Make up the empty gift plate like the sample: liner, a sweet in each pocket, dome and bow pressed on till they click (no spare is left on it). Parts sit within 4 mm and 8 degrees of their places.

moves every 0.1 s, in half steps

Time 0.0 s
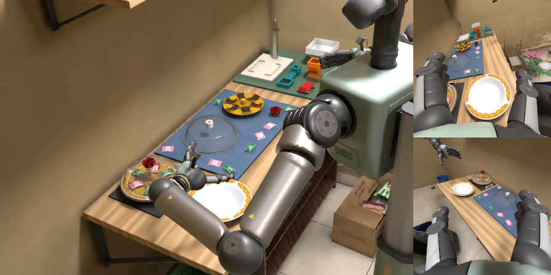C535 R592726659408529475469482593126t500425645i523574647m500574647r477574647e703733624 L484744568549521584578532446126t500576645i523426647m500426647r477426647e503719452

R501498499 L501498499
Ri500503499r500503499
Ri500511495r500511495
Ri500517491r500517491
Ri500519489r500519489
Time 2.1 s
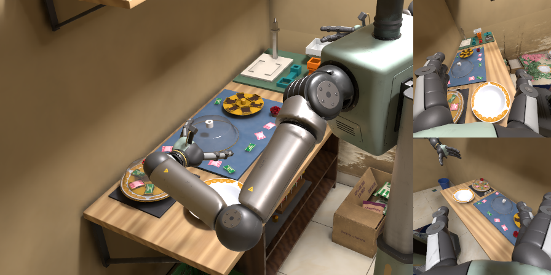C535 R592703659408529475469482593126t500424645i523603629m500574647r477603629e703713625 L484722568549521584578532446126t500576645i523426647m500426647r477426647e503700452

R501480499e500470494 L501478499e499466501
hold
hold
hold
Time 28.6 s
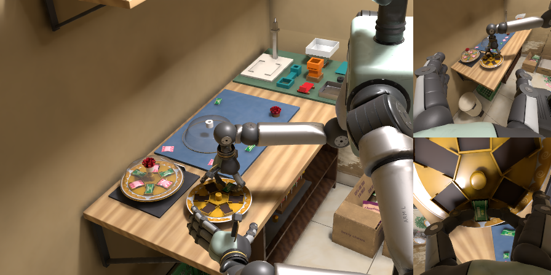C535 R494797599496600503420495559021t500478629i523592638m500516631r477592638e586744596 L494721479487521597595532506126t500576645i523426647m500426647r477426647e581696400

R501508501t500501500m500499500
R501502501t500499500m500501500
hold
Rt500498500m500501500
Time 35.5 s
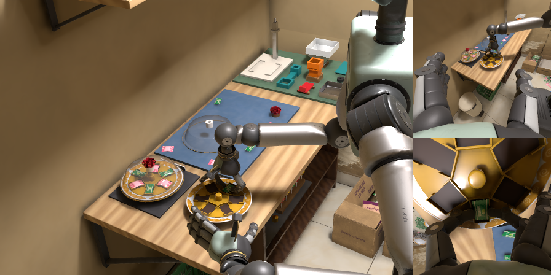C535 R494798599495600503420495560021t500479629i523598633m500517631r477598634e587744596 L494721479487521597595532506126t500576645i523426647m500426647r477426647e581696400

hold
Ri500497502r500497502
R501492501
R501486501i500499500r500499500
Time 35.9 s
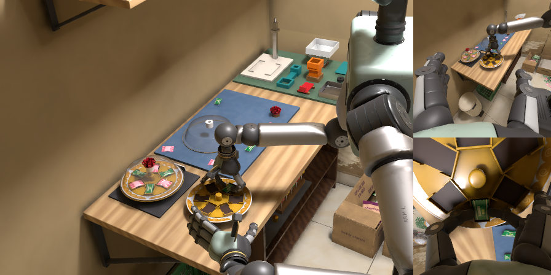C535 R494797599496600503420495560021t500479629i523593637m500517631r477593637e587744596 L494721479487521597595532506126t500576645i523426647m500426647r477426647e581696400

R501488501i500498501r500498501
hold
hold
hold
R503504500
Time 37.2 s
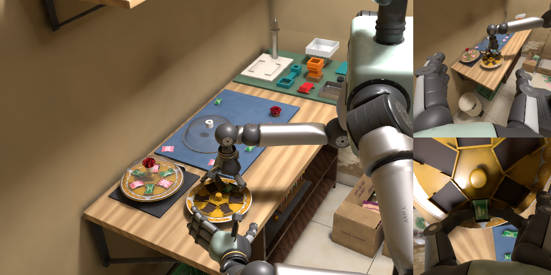C535 R494798599495600503420494560029t500475629i523597633m500522631r477597633e587744596 L494721479487521597595532506126t500576645i523426647m500426647r477426647e581696400

Rt500499500i500506496r500506496
Ri500504497r500504497
hold
Ri500501499r500501499
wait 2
R505486506
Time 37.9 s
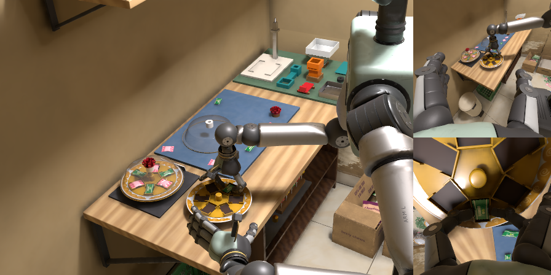C535 R494798599496600503420495560031t500475629i523602629m500523631r477602629e587744596 L494721479487521597595532506126t500576645i523426647m500426647r477426647e581696400

R512472516t500499500m500502500
R528472542500502500500t500496500m500505500
R548480568
R558486588499504499500
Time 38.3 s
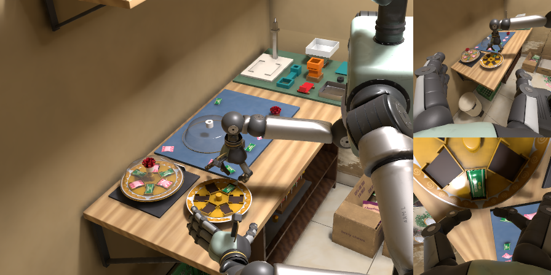C535 R502792610496600503421495561038t500472629i523603629m500527631r477603629e592745596 L494721479487521597595532506126t500576645i523426647m500426647r477426647e581696400

R564492597499506499500
R564496599500506500500
R562498598500506500500
R561498602501506499500
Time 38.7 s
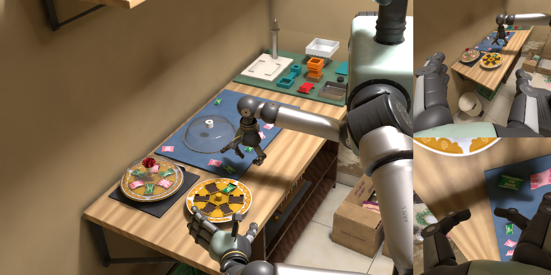C535 R515792632496600503424495565039t500471629i523603629m500528631r477603629e599745594 L494721479487521597595532506126t500576645i523426647m500426647r477426647e581696400

R558498605501504499500
R553498609500504500500
R548500609500506500500
R542500612501506499500
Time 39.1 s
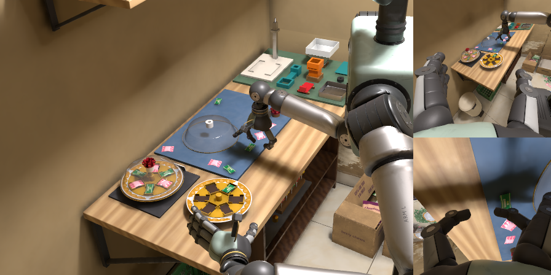C535 R527792656496600503426496567040t500471629i523603629m500528631r477603629e597745595 L494721479487521597595532506126t500576645i523426647m500426647r477426647e581696400

R538498613503506500500
R535498613501506501500
R531500614500506500500
R529502618500506500500
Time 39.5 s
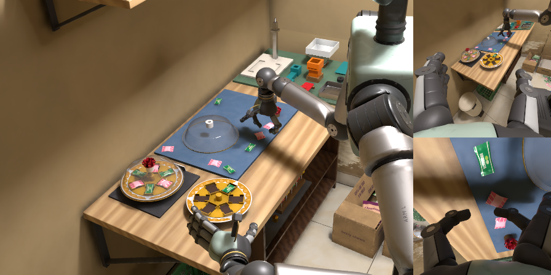C535 R534792680497600503429496570040t500471629i523603629m500528631r477603629e591743606 L494721479486521597595532506126t500576645i523426647m500426647r477426647e581696400

R529508615501506501500
R527516601
R522524581503502500500
R514528553
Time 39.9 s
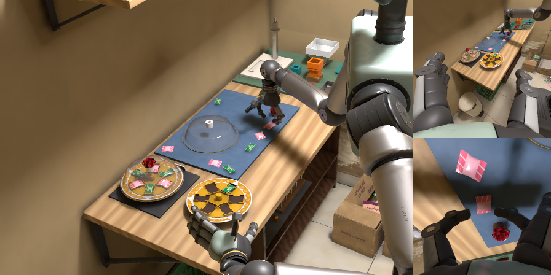C535 R539797701496600503431495572040t500471629i523603629m500528631r477603629e587739621 L494720479487521597595532506126t500576645i523426647m500426647r477426647e581696400

R506526521500502500500
R503516506
hold
R503500500
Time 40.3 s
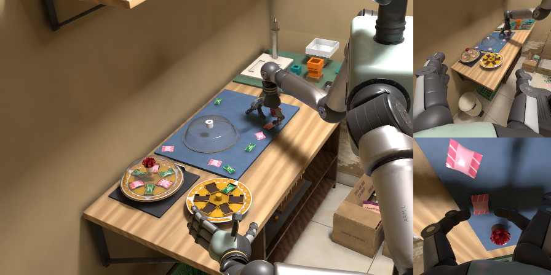C535 R539800702496600503432495573040t500471629i523603629m500528631r477603629e586738623 L494721479487521597595532506126t500576645i523426647m500426647r477426647e581696400

hold
hold
hold
R500510497
R499522496
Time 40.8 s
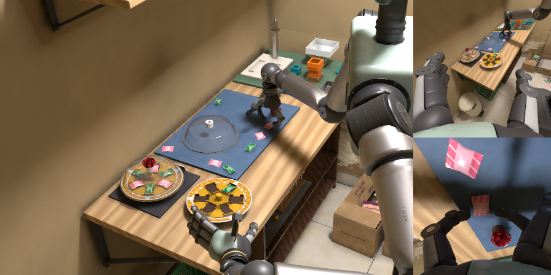C535 R539801702496600503432495573040t500471629i523603629m500528631r477603629e587738623 L494721479487521597595532506126t500576645i523426647m500426647r477426647e581696400

R500524497
R501518499
R501510501
hold
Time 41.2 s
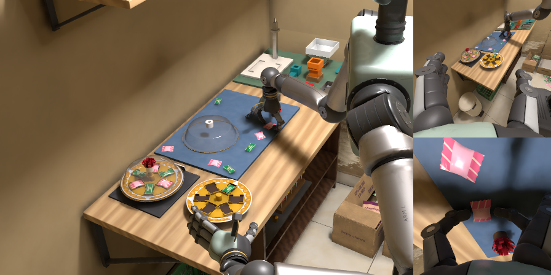C535 R539805702497600503432495573040t500471629i523603629m500528631r477603629e587738624 L494720479487521597595532506126t500576645i523426647m500426647r477426647e581696400

hold
Rt500504500m500498500
Rt500507500m500495500
Rt500506500m500495500
Rm500495500
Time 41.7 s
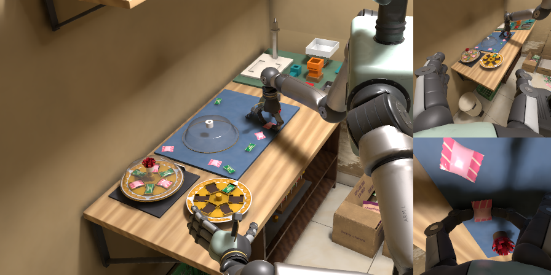C535 R539805702496600503432495573030t500476629i523603629m500524631r477603629e587738624 L494720479487521597595532506126t500576645i523426647m500426647r477426647e581696400

Rt500497500m500498500
Rt500499499i500498502m500497498r500498502
Ri500495504r500495504
Rt500501499m500496498
Ri500495504m500497500r500495504
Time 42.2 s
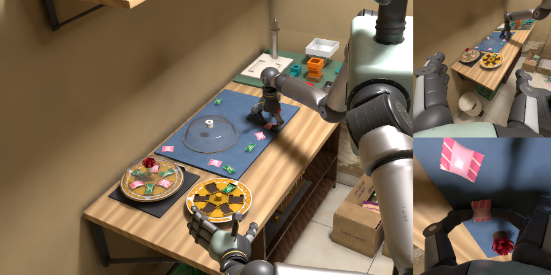C535 R539805702496600503432495573029t500475628i523598633m500522629r477598633e587738624 L494721479487521597595532506126t500576645i523426647m500426647r477426647e581696400

Ri500494504r500494504
Rt500502500i500494504r500494504
R501498499
R501484499i500498502r500498502
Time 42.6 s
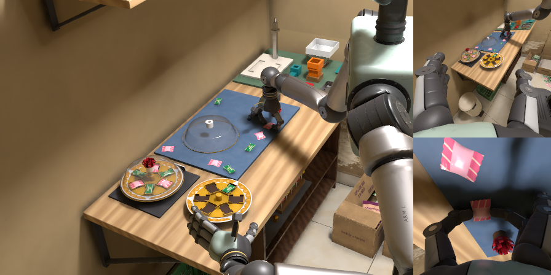C535 R538804702496600503432495573028t500475628i523592637m500521630r477592637e587738624 L494721479487521597595532506126t500576645i523426647m500426647r477426647e581696400

R500468494500502500500t500502500m500498500
R492452474500506500500i500499501m500497499r500499501
R483448444500510500500
R474456417500518500500t500502499
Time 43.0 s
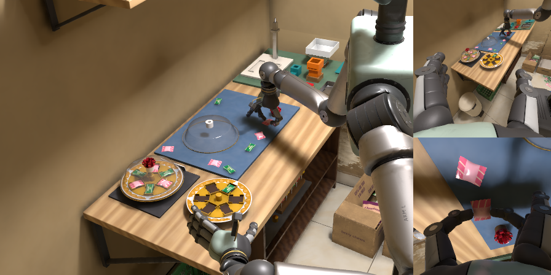C535 R536796696496600504435495576028t500476629i523591638m500521631r477591638e587740618 L494720479487521597595532506126t500576645i523426647m500426647r477426647e581696400

R469472397499522499500
R466484389497524497500
R466490392499526499500
R466496392497526500500e520508454
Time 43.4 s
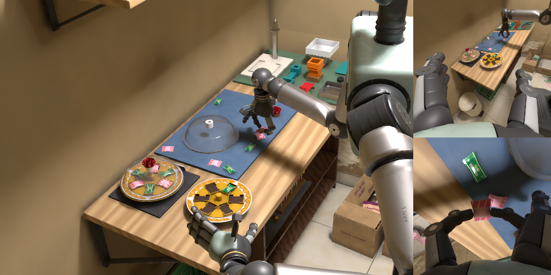C535 R530791675498600504447496585028t500476629i523591638m500521631r477591638e592744607 L494721479487521597595532506126t500576645i523426647m500426647r477426647e581696400

R465500390497524500500e520506460
R466500392499524499500e522506474
R466500389499524499500
R466500392500524500500
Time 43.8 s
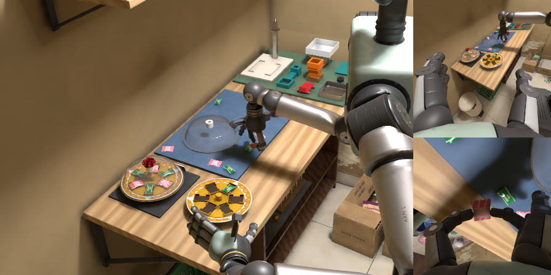C535 R521791648499600503466497594028t500476629i523591638m500521631r477591638e598745600 L494721479487521597595532506126t500576645i523426647m500426647r477426647e581696400

R466500392500526500500
R466500392500526500500
R466500394500524500500
R466500392500524500500
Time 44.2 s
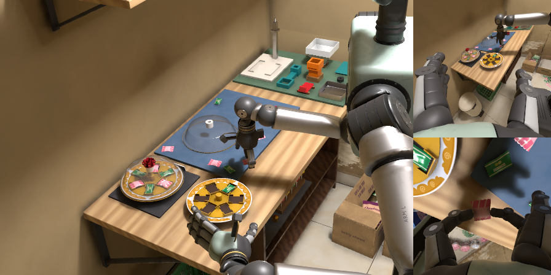C535 R513791624500600504485496599028t500476629i523591638m500521631r477591638e600745601 L494721479487521597595532506126t500576645i523426647m500426647r477426647e581696400

R465500390500526500500
R465502390501526501500
R466504394501524501500
R470506402501520501500
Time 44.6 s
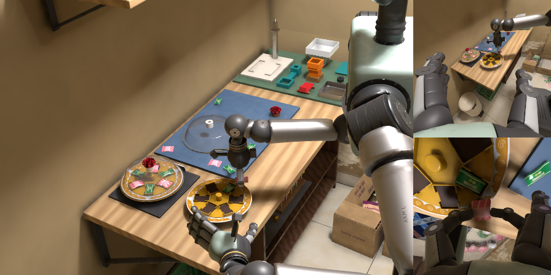C535 R506791602501600505501495600028t500476629i523591638m500521631r477591638e593744602 L494721479487521597595532506126t500576645i523426647m500426647r477426647e581696400

R477508420501514501500
R483512444499508501500
R491512470
R498508486499500501500
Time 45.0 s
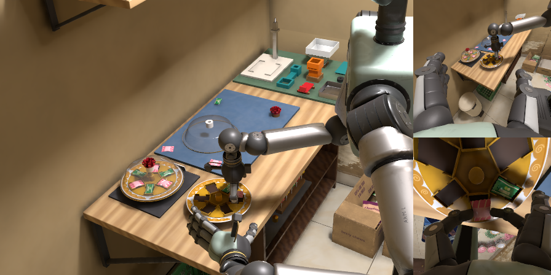C535 R500794586501600505511495599028t500476629i523591638m500521631r477591638e588744599 L494721479487521597595532506126t500576645i523426647m500426647r477426647e581696400

R501502499
hold
hold
hold
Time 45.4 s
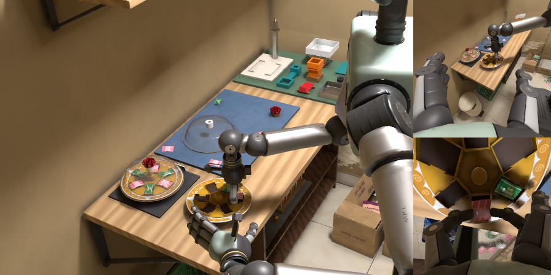C535 R500794585501600505511495599028t500476629i523591638m500521631r477591638e588744599 L494721479487521597595532506126t500576645i523426647m500426647r477426647e581696400

R501506501
R500514503500502500500
R500514503
R501510501m500498499
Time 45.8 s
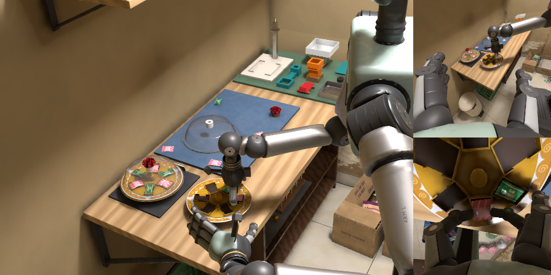C535 R500797586501600505511495599028t500476629i523591638m500521631r477591638e588744599 L494721479487521597595532506126t500576645i523426647m500426647r477426647e581696400

Rt500501500m500499500
R504502502t500499500m500501500
hold
Rt500498500m500502500
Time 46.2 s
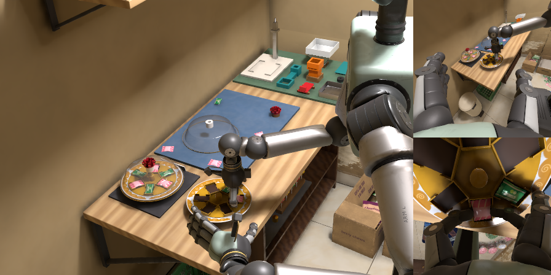C535 R500798586501600505511495599028t500476629i523591638m500522631r477591638e588744598 L494721479487521597595532506126t500576645i523426647m500426647r477426647e581696400

Rt500496500i500505496m500505500r500505496
Rt500496500i500508494m500505500r500508494
Ri500509493r500509493
R501498501i500507495r500507495
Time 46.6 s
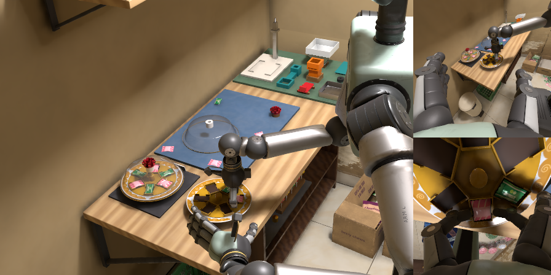C535 R500798586501600505511495599037t500472629i523598633m500526631r477598633e588744598 L494721479487521597595532506126t500576645i523426647m500426647r477426647e581696400

Ri500504496r500504496
hold
Ri500502499r500502499
hold
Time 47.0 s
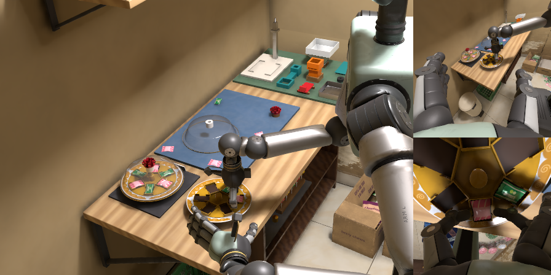C535 R500798586501600505511495599038t500471629i523602629m500527631r477602629e588744599 L494721479487521597595532506126t500576645i523426647m500426647r477426647e581696400

hold
R505484509
R511472520500502500500m500501500
R526470547500512500500
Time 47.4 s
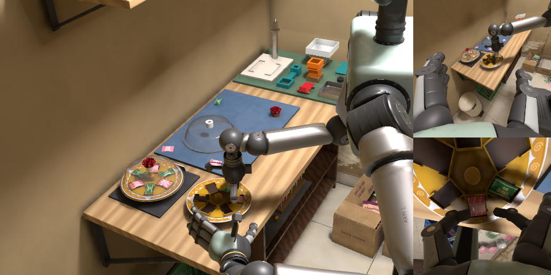C535 R501794589501600505513495599039t500471629i523603629m500527631r477603629e589744600 L494721479487521597595532506126t500576645i523426647m500426647r477426647e581696400

R539478576500522500500
R549486599500532500500
R554492606500540500500
R553496612500542500500
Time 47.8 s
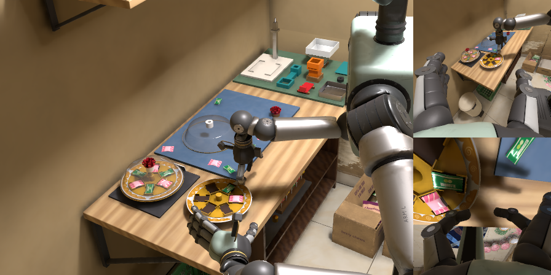C535 R512791610502600504538495592039t500471629i523603629m500528631r477603629e598744605 L494720479487521597595532506126t500576645i523426647m500426647r477426647e581696400

R549498613500542500500e535500508
R546500616500542500500
R541500616501542499500
R532500618501542499500
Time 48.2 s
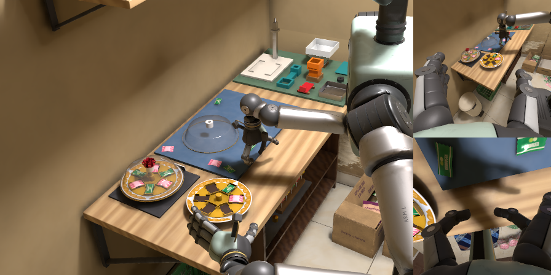C535 R521792632503600503562495578039t500471629i523603629m500528631r477603629e603744607 L494721479487521597595532506126t500576645i523426647m500426647r477426647e581696400

R526498621500542500500
R522498622501542501500
R516500622503542500500
R512502621501540499500
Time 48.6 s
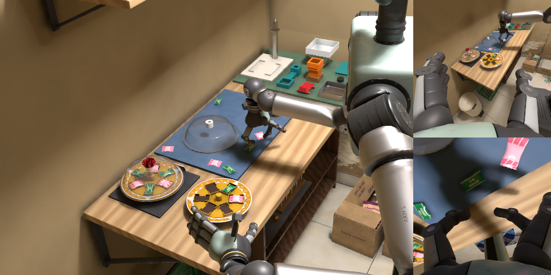C535 R525792662504600502586495551039t500471629i523603629m500528631r477603629e598743612 L494721479486521597595532506126t500576645i523426647m500426647r477426647e581696400

R512506621501540499500
R511516608503536500500
R510526589503528500500
R505530555501516501500
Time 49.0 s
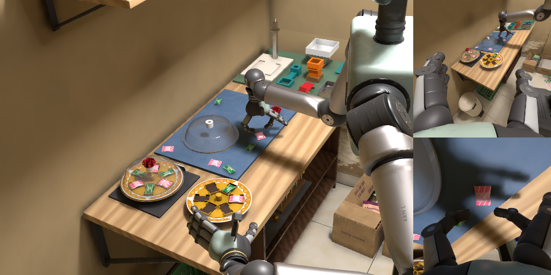C535 R527796684505600501596495529039t500471629i523603629m500528631r477603629e587739620 L494721479486521597595532506126t500576645i523426647m500426647r477426647e581696400

R502528526
R503518506
R503506500501500499500
hold
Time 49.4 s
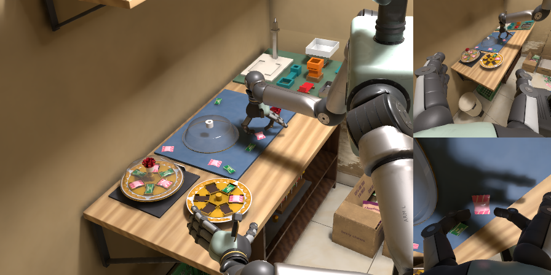C535 R528800685505600501596495528039t500471629i523603629m500528631r477603629e584739620 L494721479487521597595532506126t500576645i523426647m500426647r477426647e581696400

hold
hold
R503512500
R503522500
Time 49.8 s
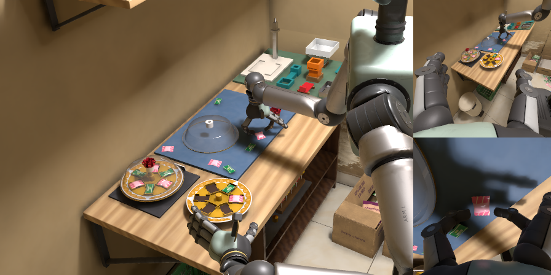C535 R528802685505600501596495528039t500471629i523603629m500528631r477603629e584739620 L494721479487521597595532506126t500576645i523426647m500426647r477426647e581696400

R503524500500502500500
R503518500
R503510500
R501502501
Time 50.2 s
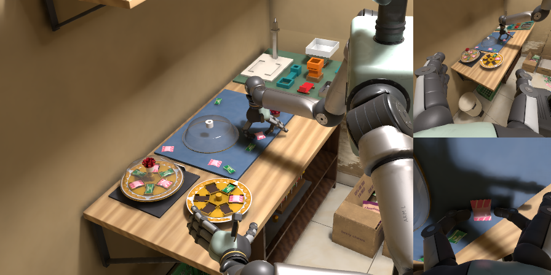C535 R528805685505600501596494527039t500471629i523603629m500528631r477603629e583739619 L494720479487521597595532506126t500576645i523426647m500426647r477426647e581696400

hold
Rt500502500m500498500
Rt500505500m500495500
Rm500495500
Rt500504500m500495500
Rm500495500
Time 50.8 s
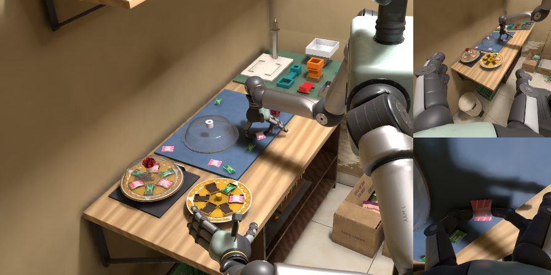C535 R528805685505600501596494527031t500475629i523603629m500523631r477603629e583739619 L494721479487521597595532506126t500576645i523426647m500426647r477426647e581696400

Rt500498500m500498499
Rt500499499i500496503m500497498r500496503
Ri500494505r500494505
Rt500502499i500494505m500497499r500494505
Ri500495504m500498500r500495504
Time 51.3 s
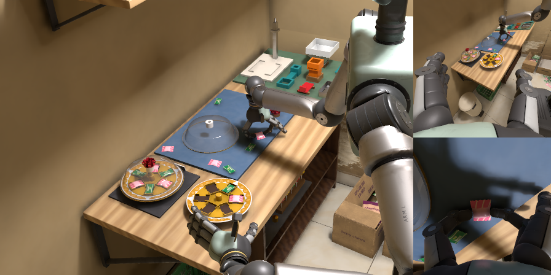C535 R528805685505600501596494527029t500474628i523597634m500521630r477597634e583739619 L494721479487521597595532506126t500576645i523426647m500426647r477426647e581696400

Ri500494504r500494504
R503498500t500502500
R503484500i500497502m500498500r500497502
R500466497
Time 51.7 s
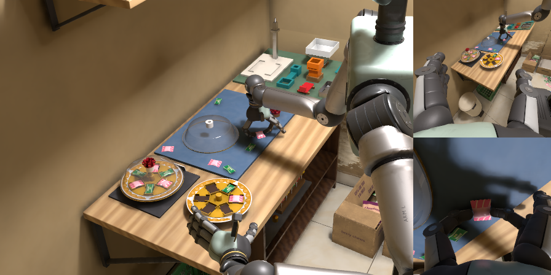C535 R528802685505600502596495527028t500475628i523592637m500521630r477592637e583739619 L494721479487521597595532506126t500576645i523426647m500426647r477426647e581696400

R488452476500498500500i500499501m500497499r500499501
R473448451t500502499
R460458425499496501500
R450472407499494501500
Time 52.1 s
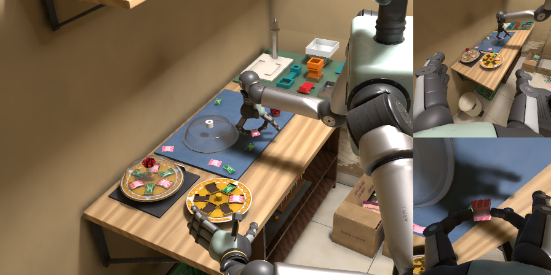C535 R521793672505600502595495529028t500475628i523591638m500521631r477591638e587740619 L494720479487521597595532506126t500576645i523426647m500426647r477426647e581696400

R445484401t500502500
R443490399500496500500
R445496401500494500500
R445498398499494501500
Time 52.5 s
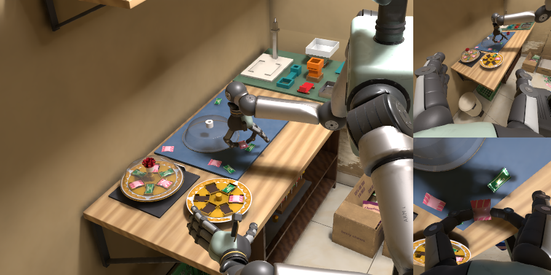C535 R508791650505600502594495533028t500476629i523591638m500521631r477591638e585740616 L494721479487521597595532506126t500576645i523426647m500426647r477426647e581696400

R445500398499494501500
R445500401
R443500399500496500500
R446500402500494500500
